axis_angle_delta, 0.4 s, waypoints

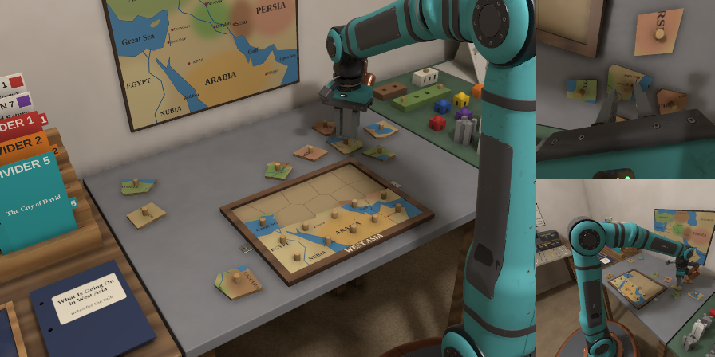R 636 131 43, 0 0 -100, 58 82 0, 28. Camera -534 419 702, 83 -6 -55, -11 -99 -6

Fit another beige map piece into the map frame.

position: 0.2 0.2 -2.2
